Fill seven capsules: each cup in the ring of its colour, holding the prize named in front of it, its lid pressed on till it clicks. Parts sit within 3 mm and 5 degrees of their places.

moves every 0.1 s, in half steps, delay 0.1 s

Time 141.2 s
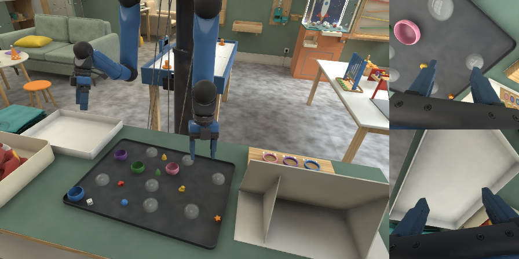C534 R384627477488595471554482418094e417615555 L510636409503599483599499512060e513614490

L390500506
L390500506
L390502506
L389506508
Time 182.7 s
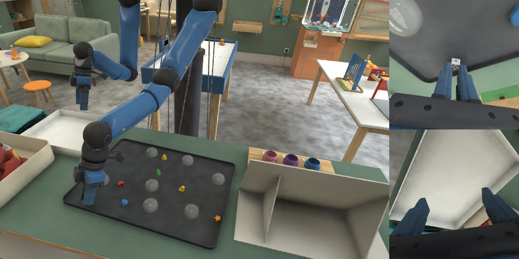C534 R384627477488595471554482418094e417615555 L424651372474595483556500417014e478583451

L532414504500494500500
L556418507500492500500
L576428508500490500500
L590448509502490500500
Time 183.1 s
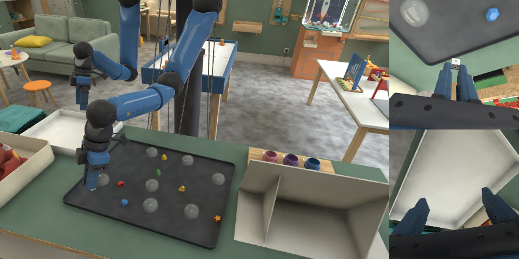C534 R384627477488595471554482418094e417615555 L431634373475595481560499420014e483589454

L598462509502490500500
L604478512502490500500
L608486512502490498500
L608494510500490498500
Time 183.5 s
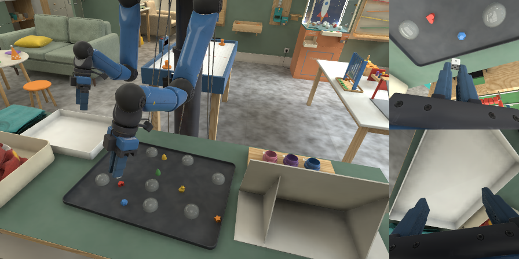C534 R384627477488595471554482418094e417615555 L451625376476595479566500425014e493596458

L608498510500490500500
L608500512500488500500
L608500512500488498500
L608502512500488498500
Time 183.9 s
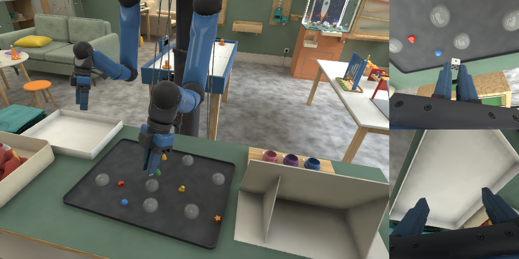C534 R384627477488595471554482418094e417615555 L475624378478595477572500430014e503601463

L606502512502488500500
L606500510502488500500
L606500510500488500500
L608500512500488498500
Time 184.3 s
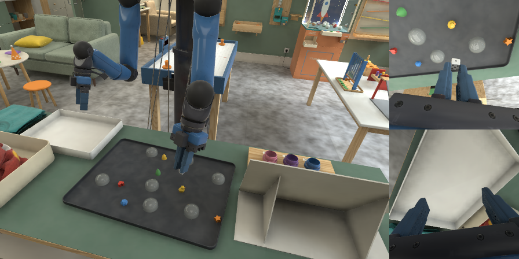C534 R384627477488595471554482418094e417615555 L498624381480595476578501437014e512604466

L606500512500488498500
L606500512500488500500
L606498512500488500500
L608498512500488498500
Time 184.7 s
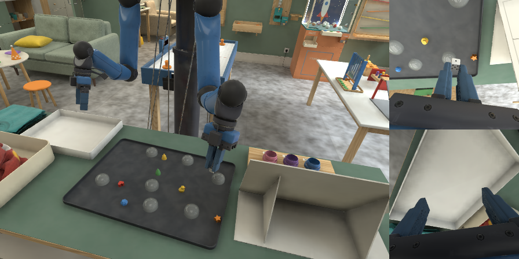C534 R384627477488595471554482418094e417615555 L522625383482595474583500444014e521605469

L608500510500488498500
L606500510500488500500
L606500512500488500500
L606500512500488498500
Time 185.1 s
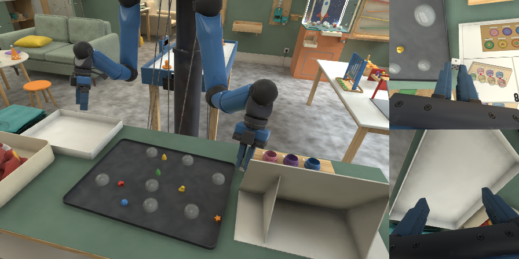C534 R384627477488595471554482418094e417615555 L545625386485595473588500452014e530604469

L606498512500488498500
L606498512500488498500
L606498512500488500500
L608500512500488500500
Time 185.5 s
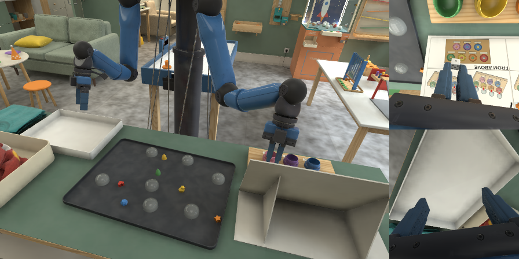C534 R384627477488595471554482418094e417615555 L568624389487595472592500460014e539602468

L608500512500490498500
L606502510500490498500
L606504510500490498500
L606508512500490498500
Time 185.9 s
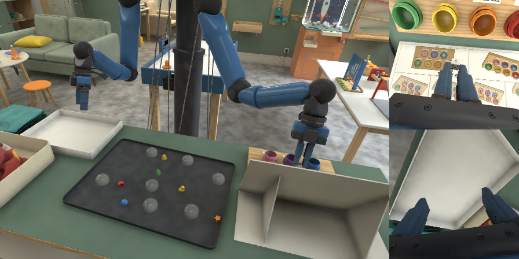C534 R384627477488595471554482418094e417615555 L592625391490595471594500467014e551596467

L604512512500490500500
L598522511500490500500
L588532509500490498500
L560536507
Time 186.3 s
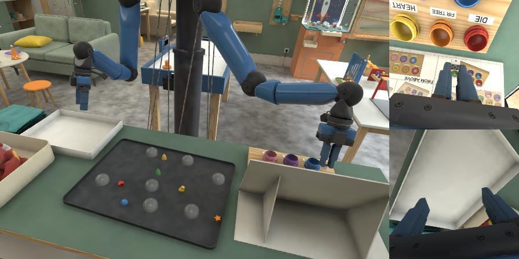C534 R384627477488595471554482418094e417615555 L615628394491595471597501474014e563587465

L530534504498496498500
L508520500
L500506500
hold
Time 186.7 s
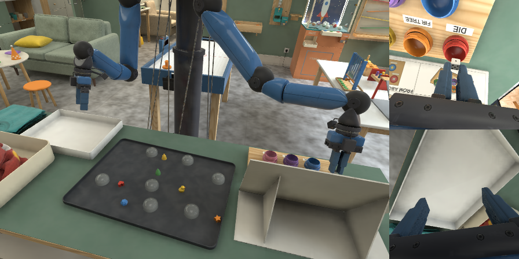C534 R384627477488595471554482418094e417615555 L623635395493595470597500478014e567583465

hold
L500516498
L498532498
L498534500
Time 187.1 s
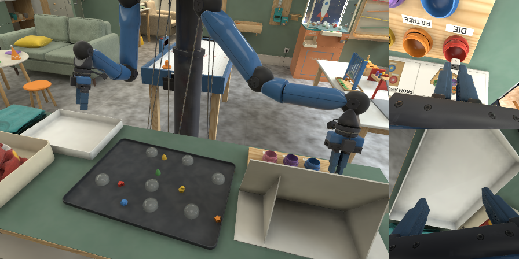C534 R384627477488595471554482418094e417615555 L623636395493595470597500478014e567583465

L500528500500500500515
L500514500
L500502500
hold
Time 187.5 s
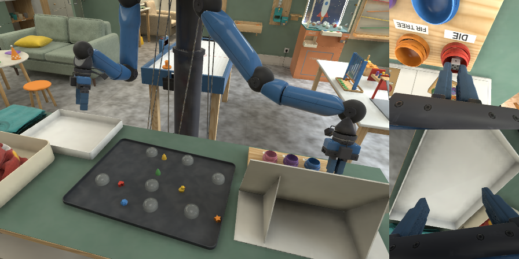C534 R384627477488595471554482418094e417615555 L623642395493595470597500478014e567583465

hold
hold
hold
hold
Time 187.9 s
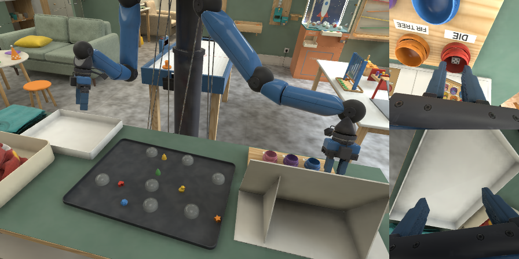C534 R384627477488595471554482418094e417615555 L623642395493595470597500478029e567583465

L492484502
L480468503
L452468505
L421478508500500500495
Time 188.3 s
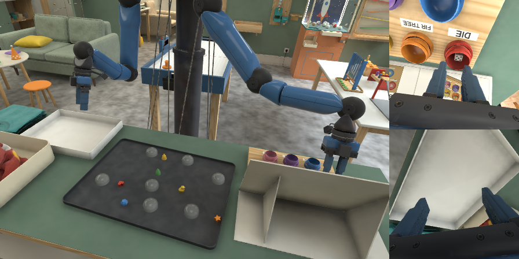C534 R384627477488595471554482418094e417615555 L621639395493595470597500478029e565585466

L403486509
L395490508
L393496510
L395498510
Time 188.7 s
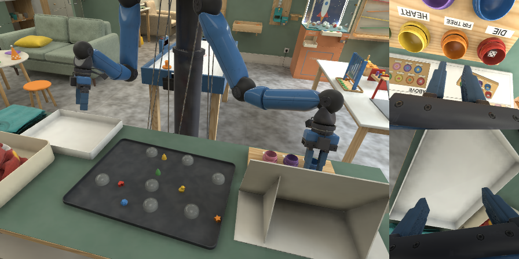C534 R384627477488595471554482418094e417615555 L602635397494595470598499478028e552598471

L395500510
L395500508
L395500508
L395500510
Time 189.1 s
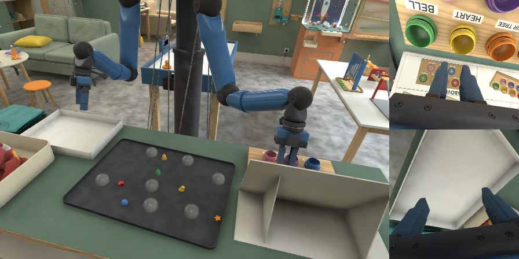C534 R384627477488595471554482418094e417615555 L579635399494595470598499478024e539606477

L395500510
L395500510
L395500510
L395500508
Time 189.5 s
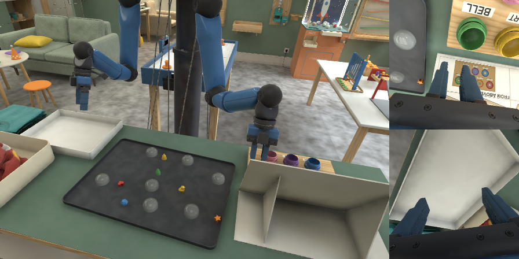C534 R384627477488595471554482418094e417615555 L556635401494595470598499478024e527611484

L395500508
L397500508
L397500510
L397500510
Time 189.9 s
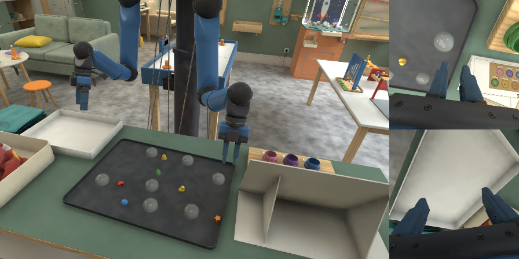C534 R384627477488595471554482418094e417615555 L533635402494595470598499478024e519614490

L395500508
L395500508
L397502510
L397504510
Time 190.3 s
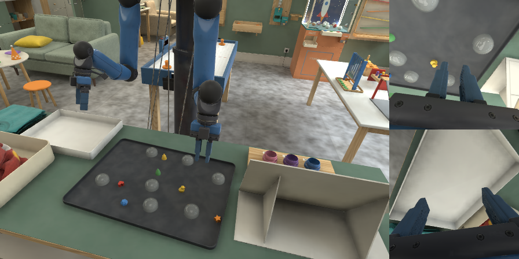C534 R384627477488595471554482418094e417615555 L510635404494595470598499478024e514615493

L397508510
L399512508
L403522509
L415530507
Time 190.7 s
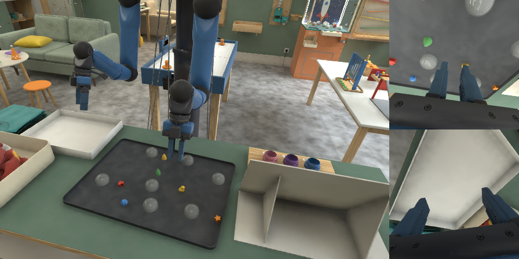C534 R384627477488595471554482418094e417615555 L487637406494595470598499478024e509615494

L442534505
L470532502
L490518501
hold
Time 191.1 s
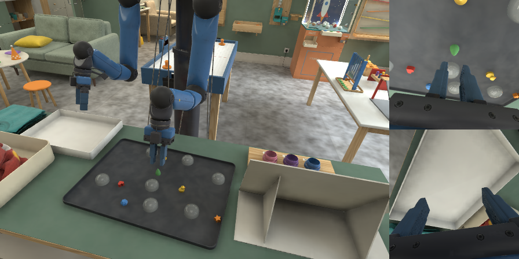C534 R384627477488595471554482418094e417615555 L474644407494595470598499478024e507615494

hold
hold
L500518500
L500538500
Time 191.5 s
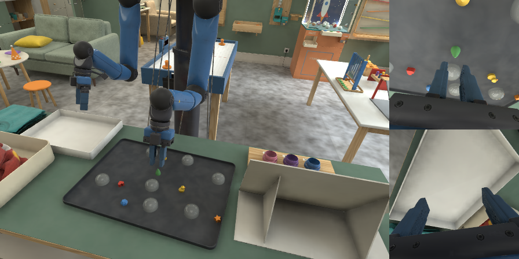C534 R384627477488595471554482418094e417615555 L474644407493595470597500478024e507615495

L500540502
L500530502
L500516500
hold
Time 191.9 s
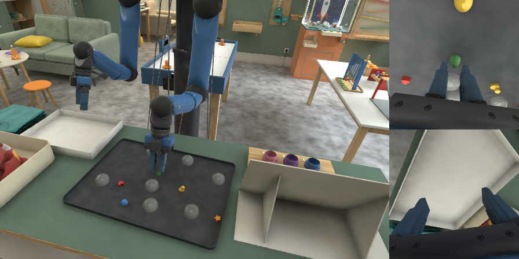C534 R384627477488595471554482418094e417615555 L473652407493595470597500478024e508615497

L500500500
L500500500500500500483
hold
hold
hold
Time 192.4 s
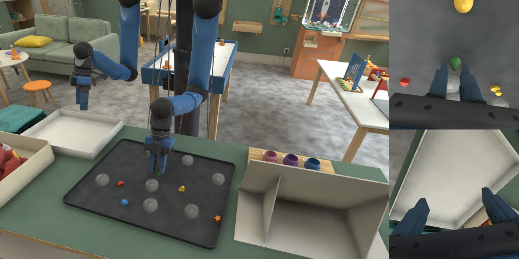C534 R384627477488595471554482418094e417615555 L473653407493595470597500478024e508615497

hold
hold
hold
hold
L502476500
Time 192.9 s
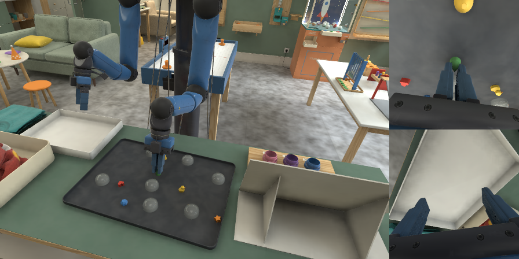C534 R384627477488595471554482418094e417615555 L473653407493595470597500478011e508615497

L508450500
L530432498
L556426495
L580438494
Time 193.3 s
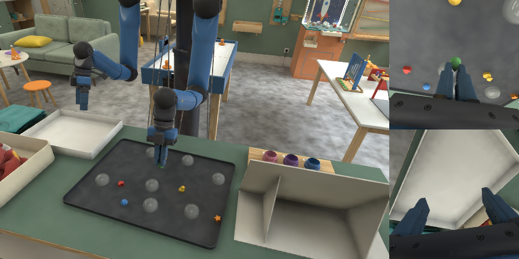C534 R384627477488595471554482418094e417615555 L478641407493595469597500478011e508615495

L597458493
L607472494
L608482494
L609492492
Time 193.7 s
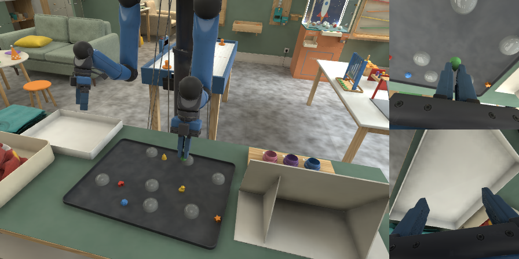C534 R384627477488595471554482418094e417615555 L499632406493595470597500478011e511615493

L611496492
L611498492
L609500492
L609500492
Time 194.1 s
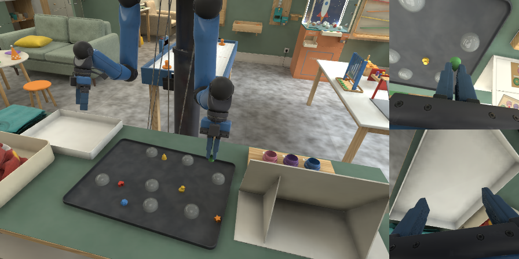C534 R384627477488595471554482418094e417615555 L523632404493595470597500477011e516614492

L611500492
L611500492
L608500494
L609498492
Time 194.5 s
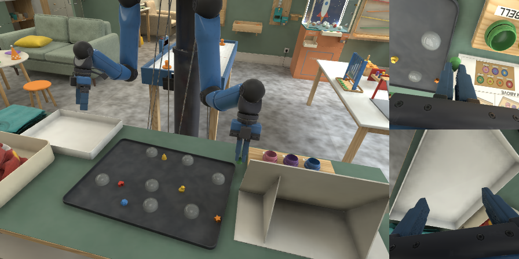C534 R384627477488595471554482418094e417615555 L547632403493595470597500478011e523613487

L609498492
L609500492
L609500492
L611500492
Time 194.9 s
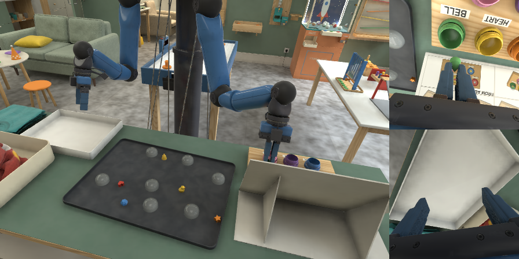C534 R384627477488595471554482418094e417615555 L571632401493595470597500477011e534609481

L608502494
L605504494
L597506493
L574510494
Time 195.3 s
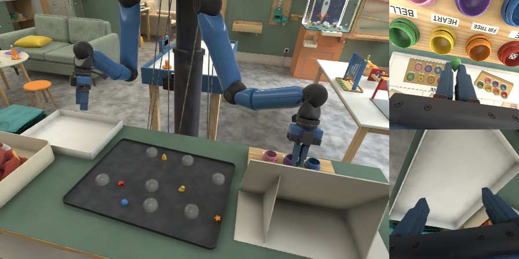C534 R384627477488595471554482418094e417615555 L595633400493595470597500478011e547602475

L548512497
L524508497
hold
hold
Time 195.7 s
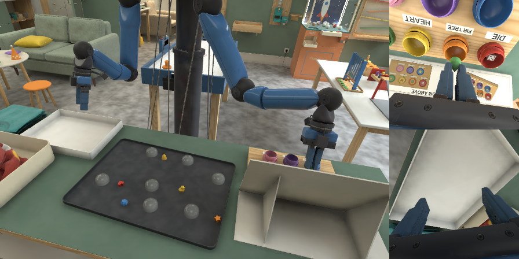C534 R384627477488595471554482418094e417615555 L604635399493595470597500478011e553597472

hold
L498520500
L498538500
L498542498
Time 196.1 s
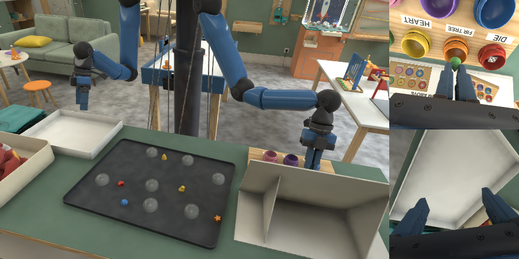C534 R384627477488595471554482418094e417615555 L604638399493595470597500478011e553598472

L500534498500500500510
L500520500500500500504
L500504502
hold
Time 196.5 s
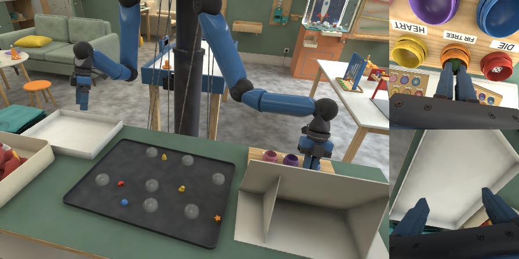C534 R384627477488595471554482418094e417615555 L604644399493595470597500478011e552598473

hold
hold
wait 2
L500478500
L494458500
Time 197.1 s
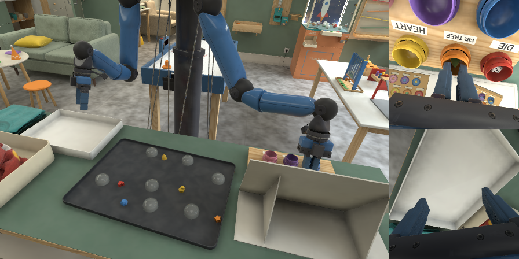C534 R384627477488595471554482418094e417615555 L604644399493595470597500478015e552599473

L472454498500496500500
L446464499502492500518
L420476498502490500500
L400484496502488500500
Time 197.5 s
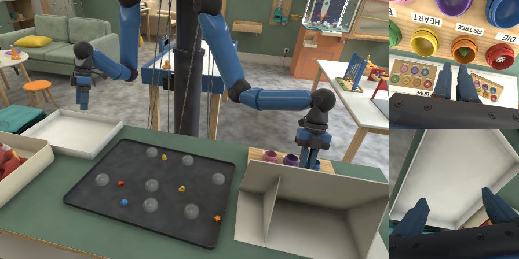C534 R384627477488595471554482418094e417615555 L598635399494595470598500481015e549600473

L392492496502486500500
L392496496502486500500
L394498496504486500500
L394498496504486502500
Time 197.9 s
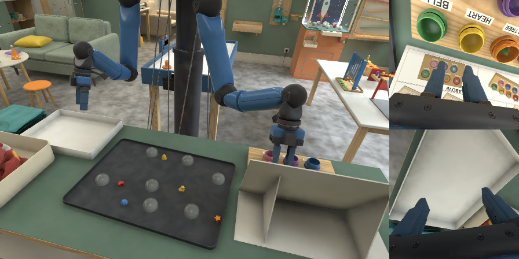C534 R384627477488595471554482418094e417615555 L575633398498596471600499491033e536607477

L394500496502486502500
L394500498502486500500
L394500498504484500500
L394500496504484502500
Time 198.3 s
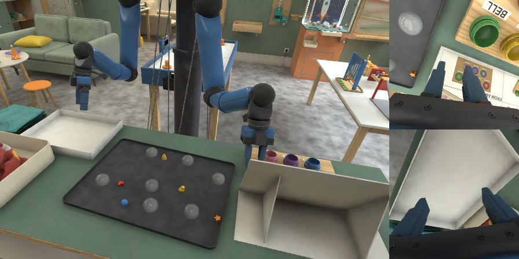C534 R384627477488595471554482418094e417615555 L552633397501596473600499502033e526610480

L394500496502484502500
L394500496502484502500
L394500496504484500500
L394500496504484500500
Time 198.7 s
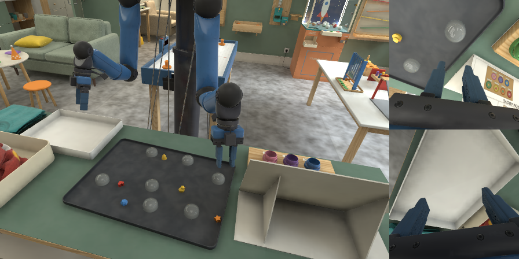C534 R384627477488595471554482418094e417615555 L528633396504597475599500515033e518611481

L392500496502484502500
L394500496502484502500
L394498498504484502500
L394498498504484502500
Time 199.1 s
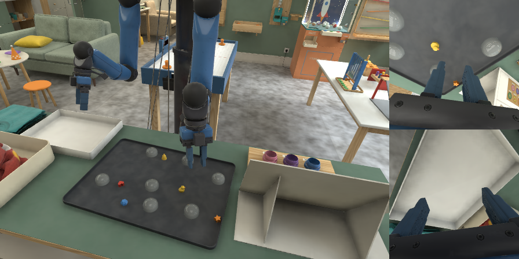C534 R384627477488595471554482418094e417615555 L505633395507597478596499527033e510610479

L394500496502484502500
L394500496502486502500
L394502496502486502500
L392504496502486502500
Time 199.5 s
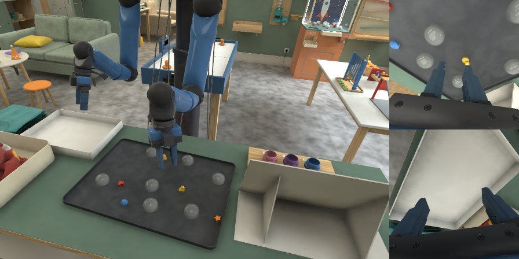C534 R384627477488595471554482418094e417615555 L482633394509598481592499539033e501607474

L394508496502486502500
L396516498502486502500
L402528499502488502500
L414536497502490504500
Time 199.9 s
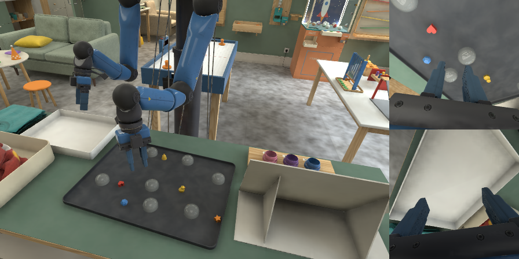C534 R384627477488595471554482418094e417615555 L458635393510598484587499549033e490602469

L444540497500492504500
L472536498500494502500
L492522500
hold
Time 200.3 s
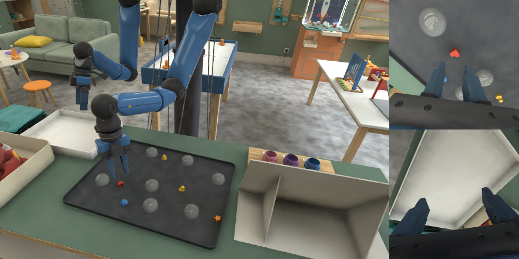C534 R384627477488595471554482418094e417615555 L445643393510598486584499555033e483598466

hold
hold
L502522500
L502544502500498500500
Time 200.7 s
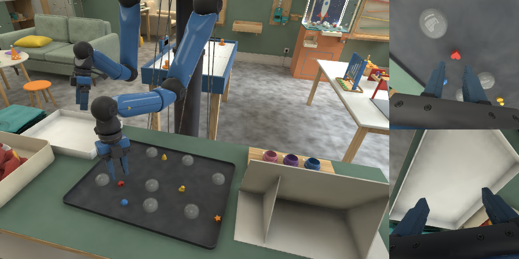C534 R384627477488595471554482418094e417615555 L445644393509598486584500555033e483598467

L502548502
L502540500
L502522500
L500506500
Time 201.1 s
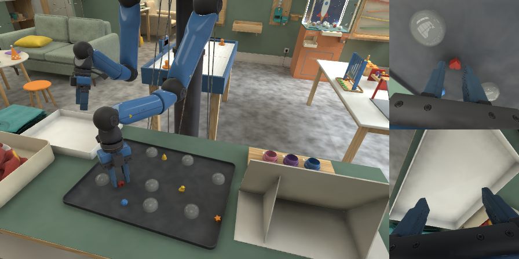C534 R384627477488595471554482418094e417615555 L445654393510599486583500555033e484599467

hold
L500498500500500500479
hold
hold
hold
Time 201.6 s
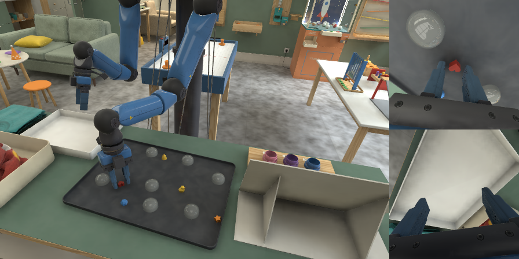C534 R384627477488595471554482418094e417615555 L445655393510598486583500555026e484599467

L500500502
hold
hold
L500500500500500500490
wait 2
L502476500
